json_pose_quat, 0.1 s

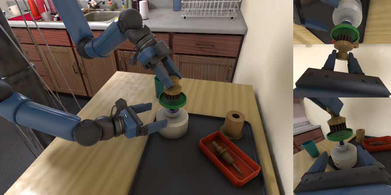R 612 39 103, 54 82 -18, 84 -55 0, 90. L 650 96 217, 70 -14 -70, 20 98 1, 37. Base. Camera 820 -355 512, -41 69 -60, 88 47 -6
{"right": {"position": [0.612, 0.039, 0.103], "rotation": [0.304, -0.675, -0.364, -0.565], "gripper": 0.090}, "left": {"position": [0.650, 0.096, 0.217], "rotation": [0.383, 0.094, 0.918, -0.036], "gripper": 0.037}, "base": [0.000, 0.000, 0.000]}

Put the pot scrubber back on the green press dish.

{"left": {"position": [0.650, 0.095, 0.211], "gripper": 0.028}}
